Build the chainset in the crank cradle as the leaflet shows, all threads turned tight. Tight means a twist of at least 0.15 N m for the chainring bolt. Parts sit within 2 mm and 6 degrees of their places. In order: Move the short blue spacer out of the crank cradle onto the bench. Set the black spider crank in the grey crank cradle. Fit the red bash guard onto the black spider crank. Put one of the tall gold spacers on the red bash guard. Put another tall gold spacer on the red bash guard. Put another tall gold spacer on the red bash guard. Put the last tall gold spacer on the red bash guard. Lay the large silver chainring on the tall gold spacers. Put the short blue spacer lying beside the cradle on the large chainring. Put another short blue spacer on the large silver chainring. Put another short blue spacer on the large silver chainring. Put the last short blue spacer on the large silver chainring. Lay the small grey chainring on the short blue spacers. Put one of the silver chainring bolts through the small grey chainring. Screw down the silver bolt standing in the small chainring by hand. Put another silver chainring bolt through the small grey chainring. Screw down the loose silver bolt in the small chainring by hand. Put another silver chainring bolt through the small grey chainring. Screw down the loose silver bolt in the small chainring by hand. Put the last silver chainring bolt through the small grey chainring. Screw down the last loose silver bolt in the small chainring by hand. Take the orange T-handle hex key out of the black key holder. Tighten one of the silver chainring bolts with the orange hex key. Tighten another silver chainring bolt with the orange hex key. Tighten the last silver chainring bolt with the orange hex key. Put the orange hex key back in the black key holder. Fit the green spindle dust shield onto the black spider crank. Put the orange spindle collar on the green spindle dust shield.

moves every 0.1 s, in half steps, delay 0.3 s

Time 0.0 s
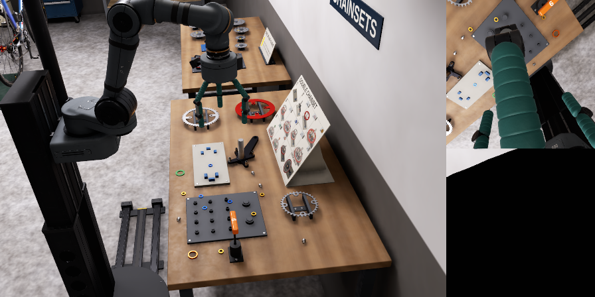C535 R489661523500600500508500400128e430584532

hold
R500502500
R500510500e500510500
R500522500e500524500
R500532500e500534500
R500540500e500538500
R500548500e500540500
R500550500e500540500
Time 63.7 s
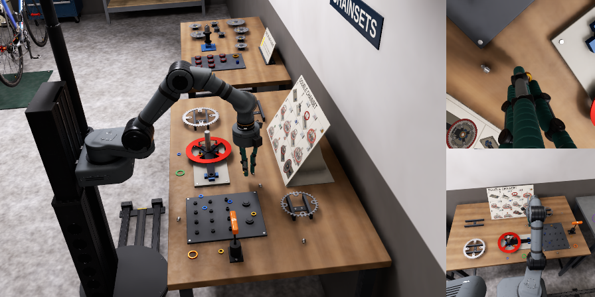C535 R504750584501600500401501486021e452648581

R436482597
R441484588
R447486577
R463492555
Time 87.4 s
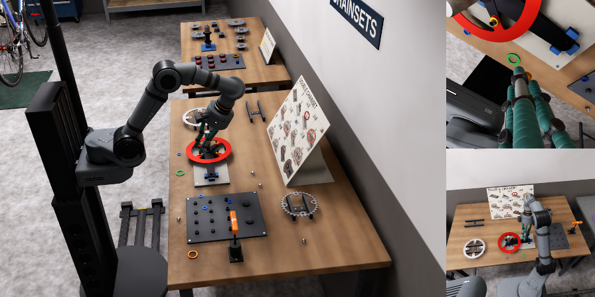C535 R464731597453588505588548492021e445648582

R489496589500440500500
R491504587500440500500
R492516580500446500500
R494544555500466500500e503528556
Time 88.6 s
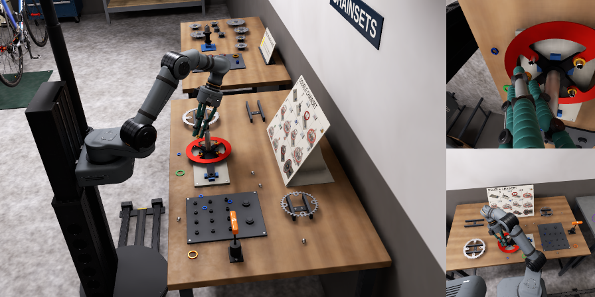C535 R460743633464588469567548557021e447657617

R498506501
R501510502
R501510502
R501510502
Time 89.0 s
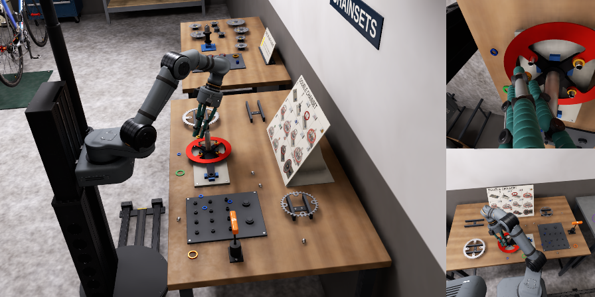C535 R460744633464588469567547557021e447657617

R501510502
R500508500
R500508500
R500508500
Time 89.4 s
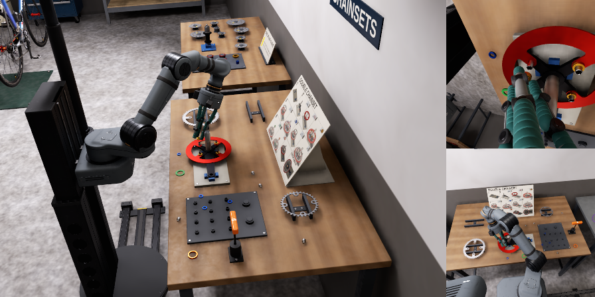C535 R460746633464588469567548557021e448658618

R500508500
R500510500
R500510500
R500508500
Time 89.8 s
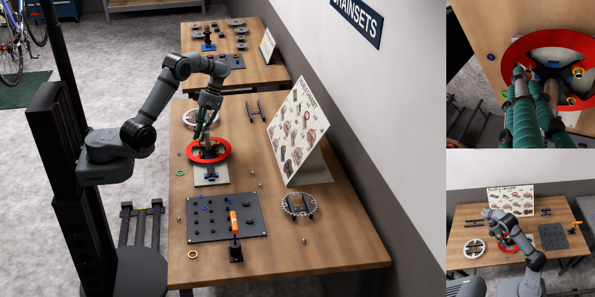C535 R460748633464588469567548557021e448659618

hold
R502504499
hold
R500504500
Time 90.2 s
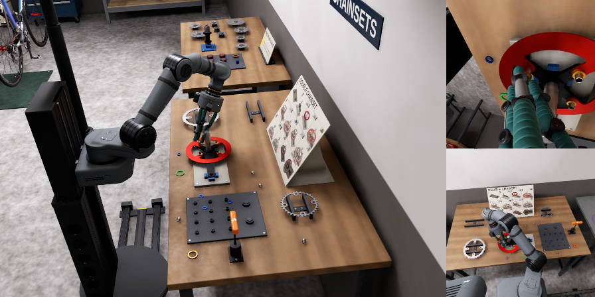C535 R460749633464588469567548557021e449660618

hold
R500504500
R500508500
R500510500
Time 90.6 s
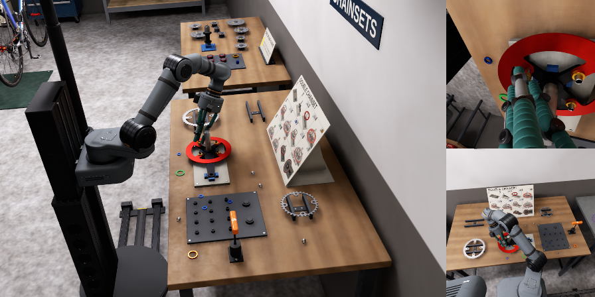C535 R460750633464588469567548557021e449660618

R500510500
R500510500
R500508500
R500504500
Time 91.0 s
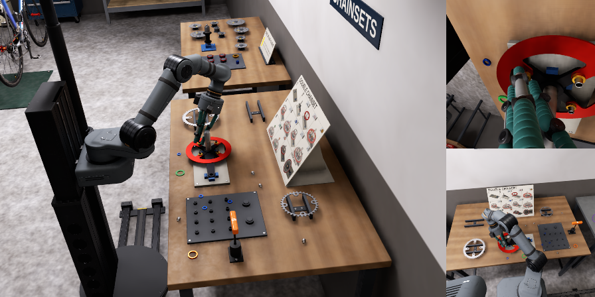C535 R460752633464588469567548557021e449661618

R500504500
R500504500
R500500500
hold
hold
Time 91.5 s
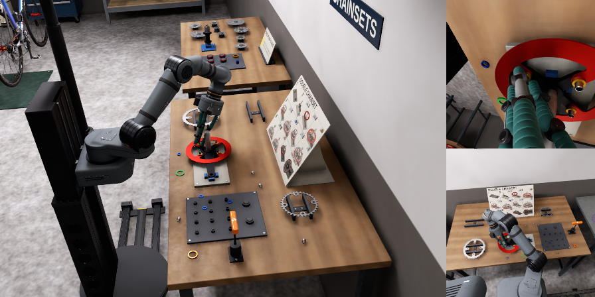C535 R460753633464588469567548557021e450661619

hold
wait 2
R500500500500500500510
R500500500500500500505
hold
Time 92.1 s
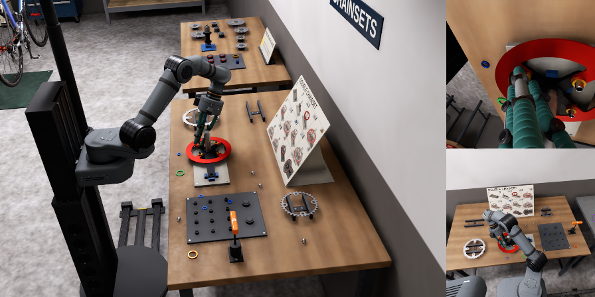C535 R460753633464588469567548557021e450661619

hold
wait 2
R501484502
R498468507500500500506
R489468533505500496500
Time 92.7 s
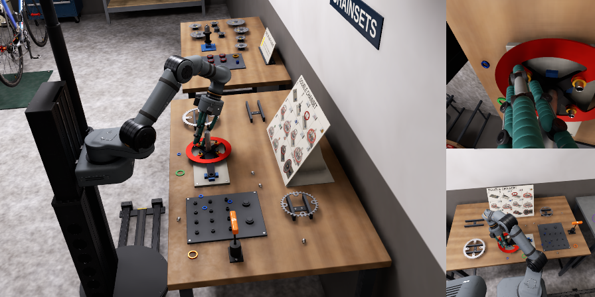C535 R460753633464588469567548557026e450661619

R480478562508500491500
R473492589510500487500
R468500607513500484500
R466506614515502484500
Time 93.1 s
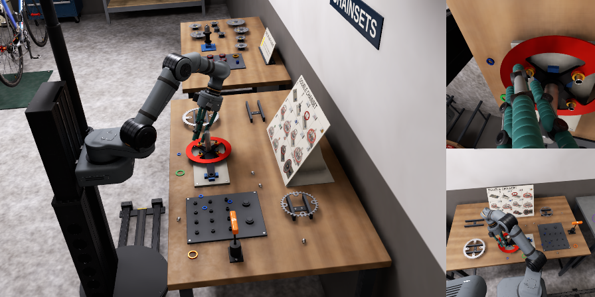C535 R458747640467590472569543559032e446658620

R467508612517502483500
R467508612516502481500
R466506614516500481500e461514541
R466504614517500483500
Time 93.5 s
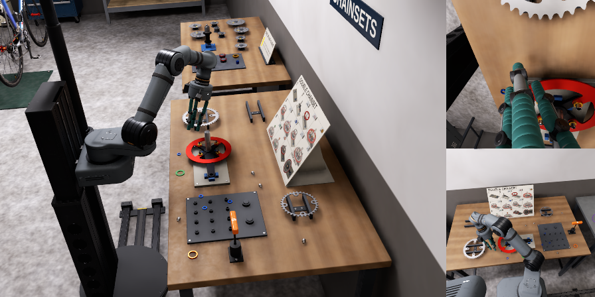C535 R451748664478596482573528562032e438658630

R468504610517502483500
R471504601515502484500
R475504587512500487500
R484504561511500491500
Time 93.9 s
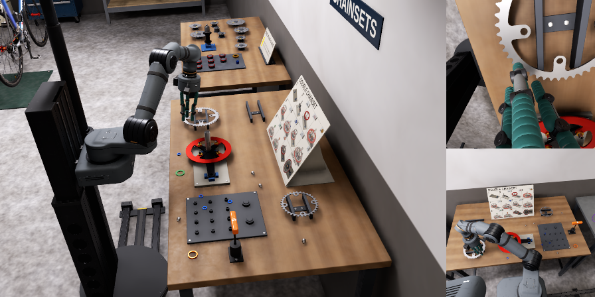C535 R444749686490599491576513564032e430661640

R492506536508500493500
R499504517
hold
R500500500
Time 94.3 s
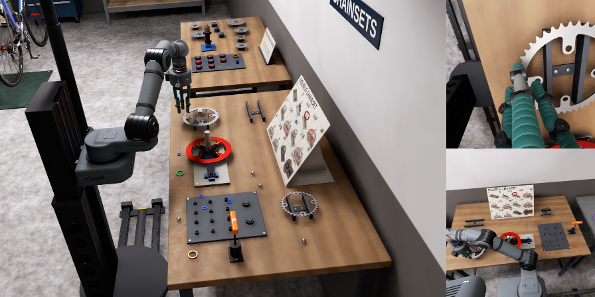C535 R439750703499600499577502564032e426663648

hold
R500502500
R503510503
R504520505
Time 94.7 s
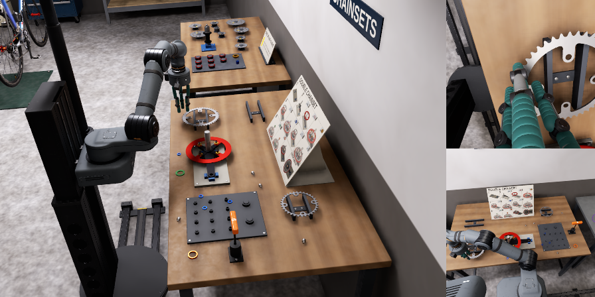C535 R439750704500600500577500564032e425663648

R505524503
R504522502
R501516502
R500514500
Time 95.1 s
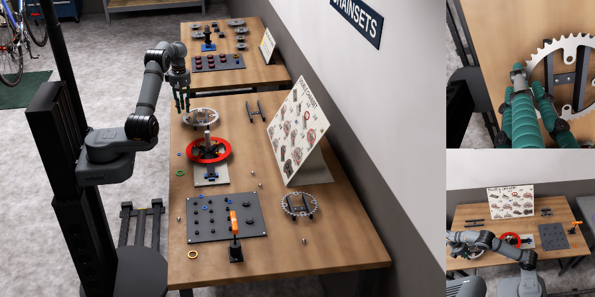C535 R440753705500600500577500564032e426665649

R500510500
hold
hold
R500498500
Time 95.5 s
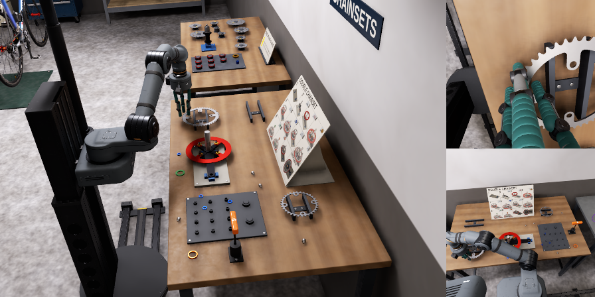C535 R440757705500600500577500564032e426667650

hold
hold
R500500500500500500468
hold
hold
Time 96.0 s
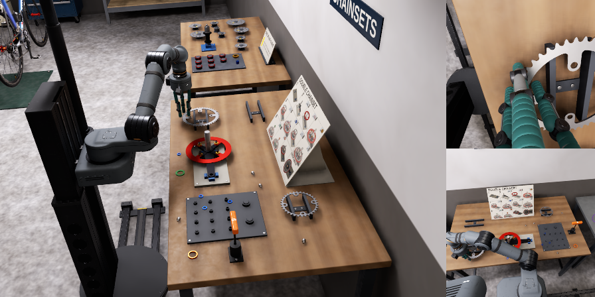C535 R440757705500600500577500564032e426667649

hold
hold
hold
hold
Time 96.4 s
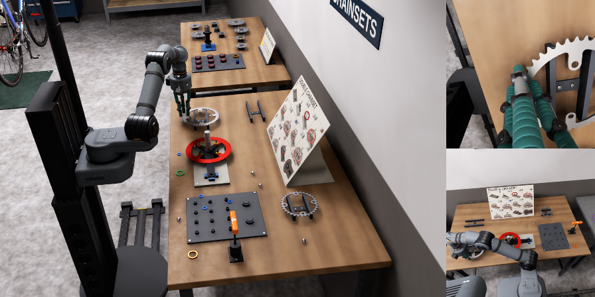C535 R440757705500600500577500564025e426667649

hold
hold
hold
R499484498
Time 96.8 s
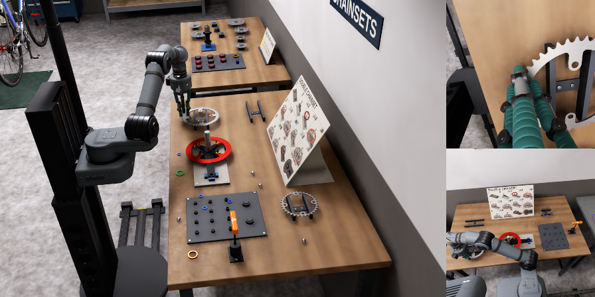C535 R440757705500600500577500564024e426667649

R500468494
R509460474500508500500
R516458452500518500500
R527450427500528500500e508464435
R532444412497534500500e506462421
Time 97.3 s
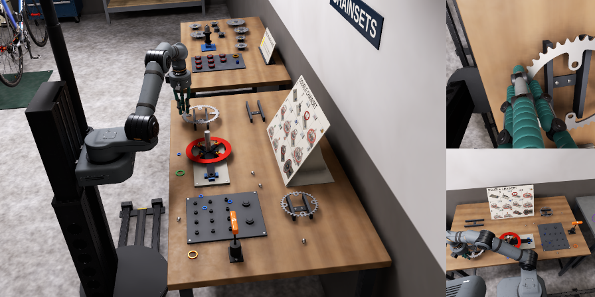C535 R440751703500600501578500562024e426663646

R533442403497536500500
R534444402498536501500
R533446400498536501500
R535450399497536500500
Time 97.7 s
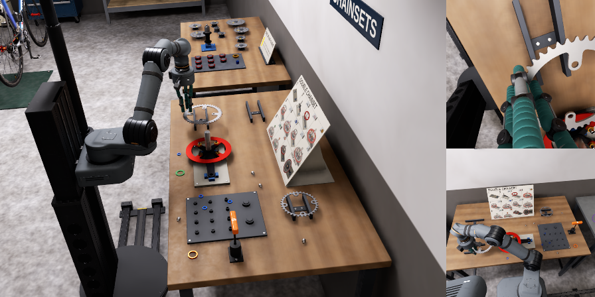C535 R447740685500600501591499542024e427654629

R536470395497540500500
R539494392498542501500
R536516401498538501500
R529532417497532500500
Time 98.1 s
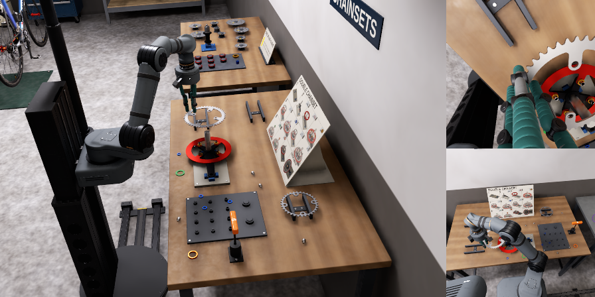C535 R456730659500600501600499510024e427646610

R516554452497518500500
R507568484
R502558499
R500538500
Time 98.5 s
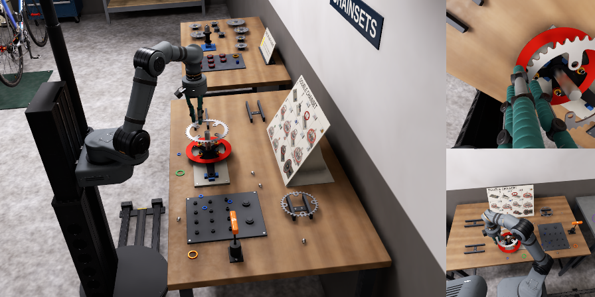C535 R461739644500600501600500491024e427645599

R500518500
hold
hold
hold
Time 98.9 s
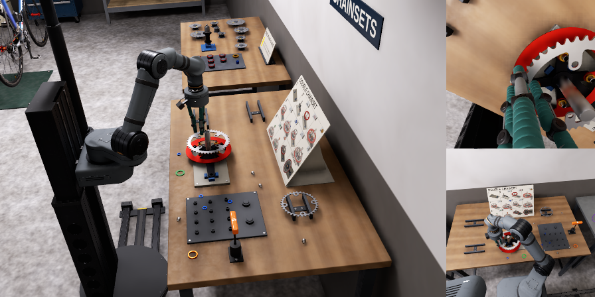C535 R462746645500600500600500491024e429648601

R500502500
R500506500
R498508501
R498510501
R499510498
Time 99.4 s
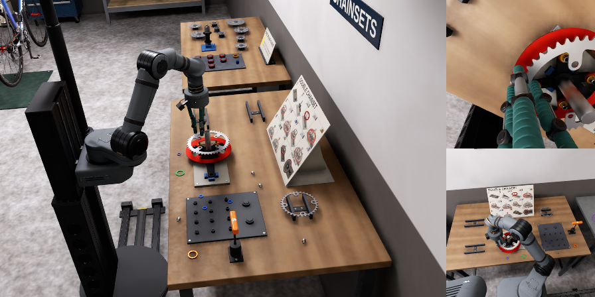C535 R462747645500600500600500491024e429648601

R500508500
R500506500
R500508500e498510501
R500508500e500514503
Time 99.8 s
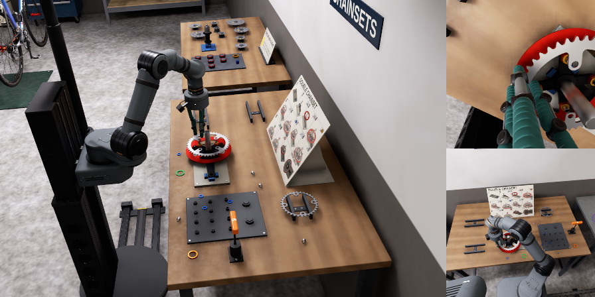C535 R461749645500600500600500491024e429649602

R500506500
R500506500
R500506500
R500504500
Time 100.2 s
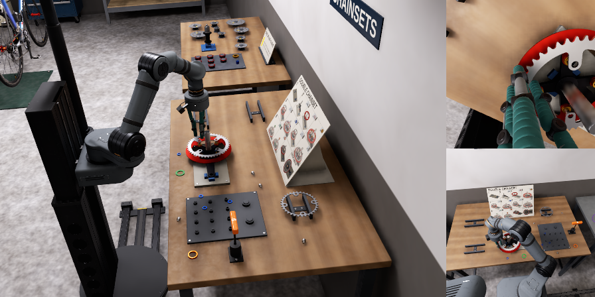C535 R461751645500600500600500491024e430650602

hold
R500502500
R500504500
R500504500
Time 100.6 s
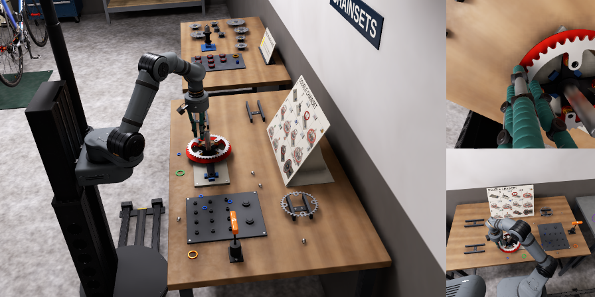C535 R461752645500600500600500491024e430651602

R500504500
R500506500
R500506500
R500504500
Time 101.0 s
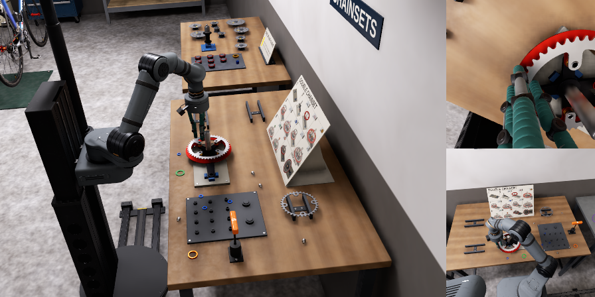C535 R461753645500600500600500491024e430651603

R500504500
R500504500
hold
R500500500500500500500
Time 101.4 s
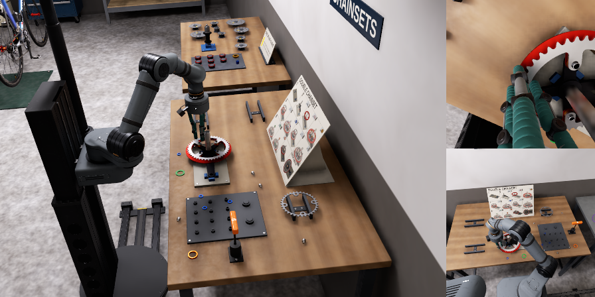C535 R461754645500600500600500491024e430652603

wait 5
R500500500500500500510
R500500500500500500508
hold
hold
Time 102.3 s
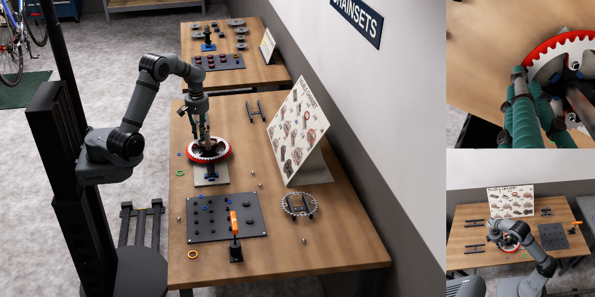C535 R461754645500600500600500491026e430652603

hold
hold
R500488500
R500478500
R500474500
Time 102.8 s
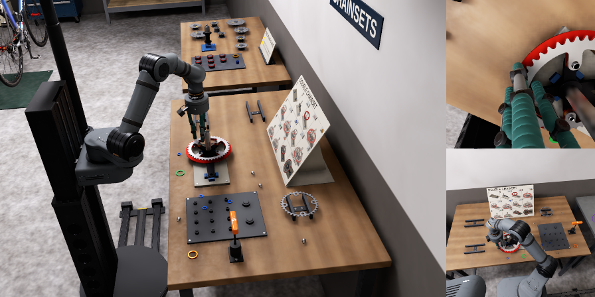C535 R461754645500600500600500491032e430652603

R500478500
R500488500
R500496500
hold
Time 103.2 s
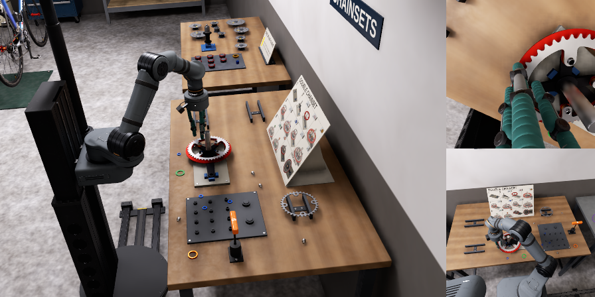C535 R461749645500600500600500491032e429649602

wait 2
Re504492507
Re508480512
Re509476513
Re510468518
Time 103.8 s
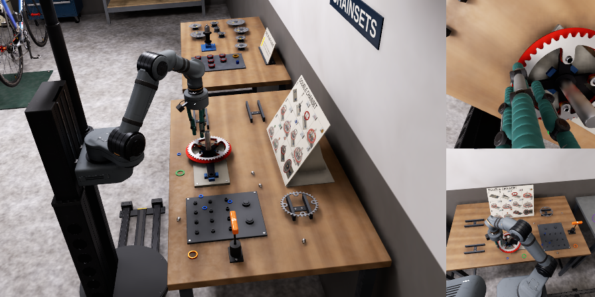C535 R461748645500600500600500491032e429649602

Re511458522
Re504474520
Re502482517
hold
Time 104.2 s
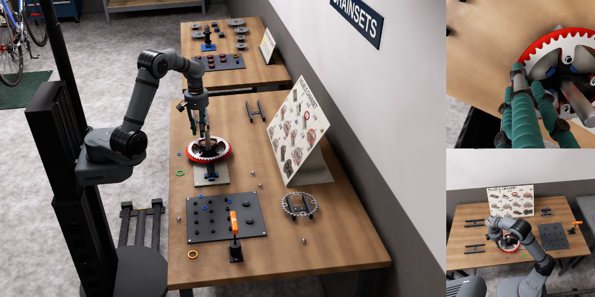C535 R461748645500600501600500491032e430644604

R500502503e499484520
Re497484524
hold
Re494492518
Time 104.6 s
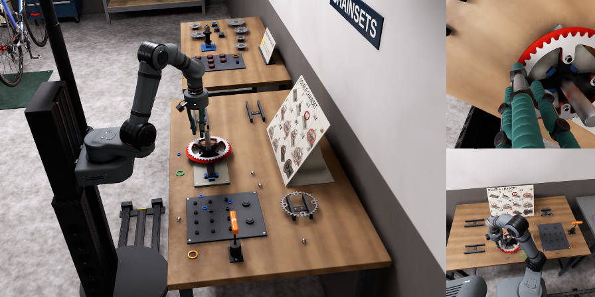C535 R461748645500600501600500491032e431640607

hold
hold
hold
hold
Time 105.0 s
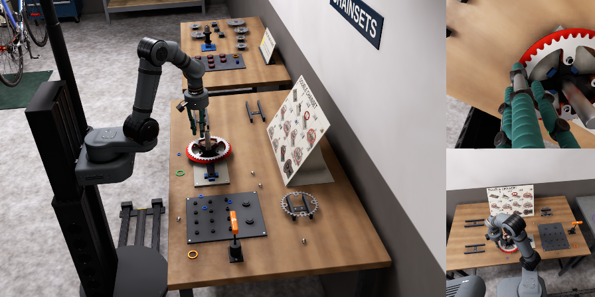C535 R461748645500600501600500491032e429638610

hold
R489498494500500500491
R477496485
R459496474
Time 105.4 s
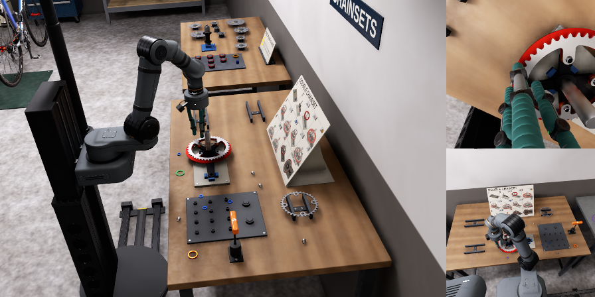C535 R461748645500600500600500491032e429638610

R444498466
R429502458
R424506455
R434516460498500501500e475496461
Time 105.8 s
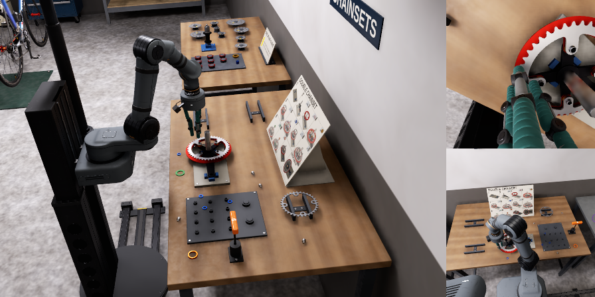C535 R455748641500600500600500491023e423636605

R451526471e495502478
R476530484e507504499
R492526497e512506511
R497514500e511504509
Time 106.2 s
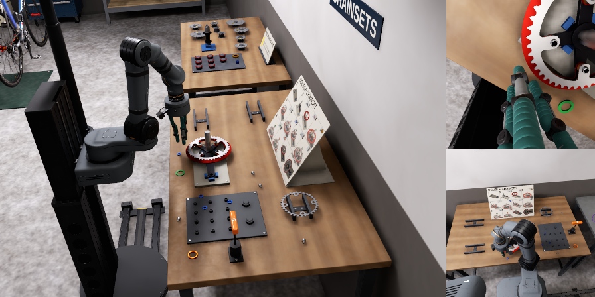C535 R439751631501600500600499491023e417634596

R500504500
hold
hold
hold
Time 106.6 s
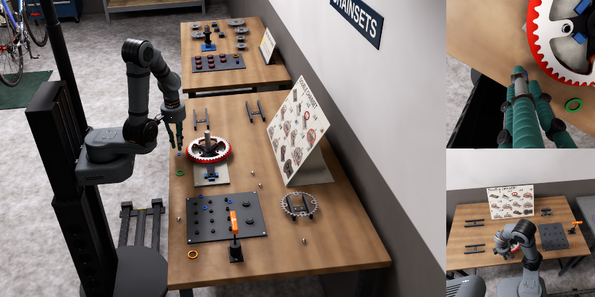C535 R438755631500600500600500491023e419635598

hold
R500514494
R501526492
R501528492e513512512
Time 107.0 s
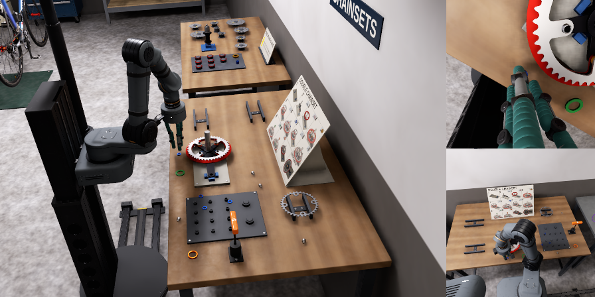C535 R438755631500600500600500491023e419635598

R500524494e511512506
R500520497e509510508
R500516500e508508509
R501510502
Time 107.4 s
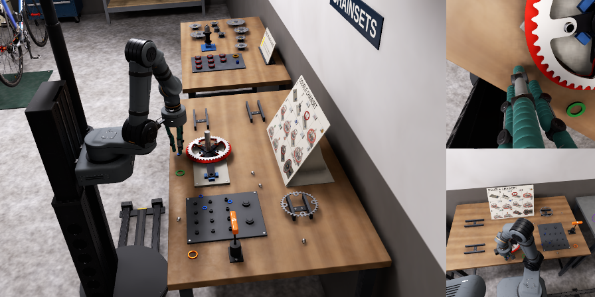C535 R438760629500600500600500491023e422637601

hold
R500502500
hold
hold
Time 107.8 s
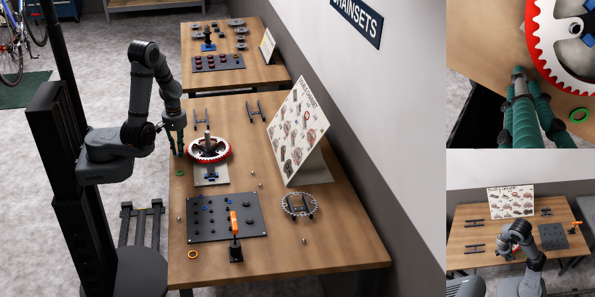C535 R438763629500600500600500491023e423638602

hold
R500500500500500500490
hold
hold
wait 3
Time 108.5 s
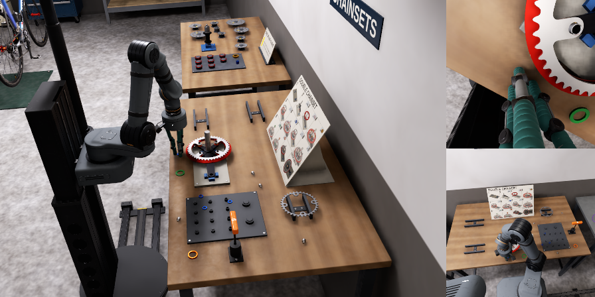C535 R438763629500600500600500491017e423638602

R500484500500500500495e490498479
R500466500e483494465
R503448500e478490453
R517438504
R548446509
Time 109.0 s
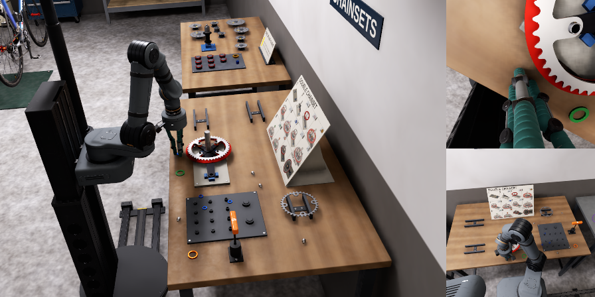C535 R438759629500600500600500491016e420637598

R577460516
R587474518
R578484514
R557492511
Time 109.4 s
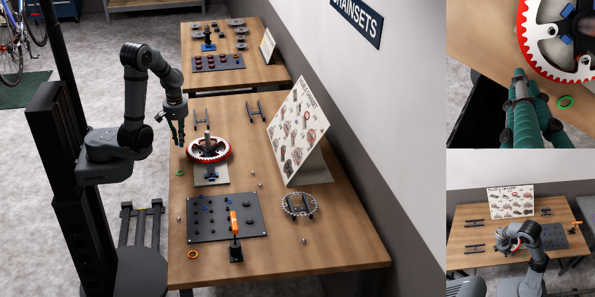C535 R445748630500600500600500491016e421636593

R535498507
R517500504
hold
hold
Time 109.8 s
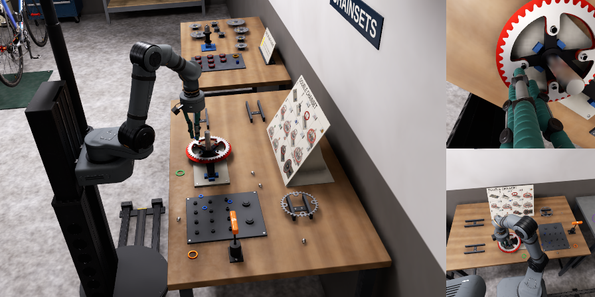C535 R460745633499600500600501491016e427638597

hold
R500504500
R500508500
R498510501
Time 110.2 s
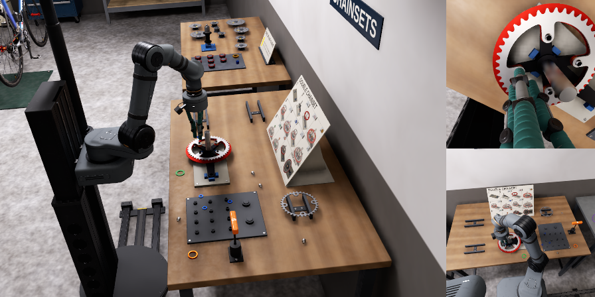C535 R461745633500600500600500491016e427638597

R498510501
R500508500
R500508500
R499508498
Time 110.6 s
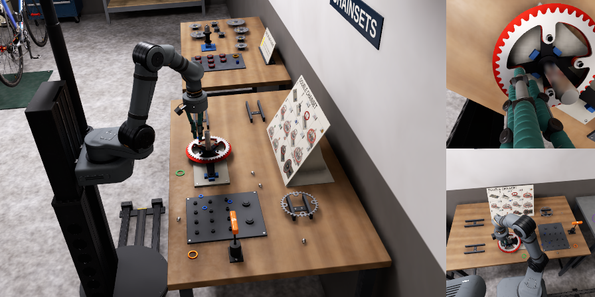C535 R461747634500600499600500491016e428639598

R499510498
R500510500
R501508502
R500508500
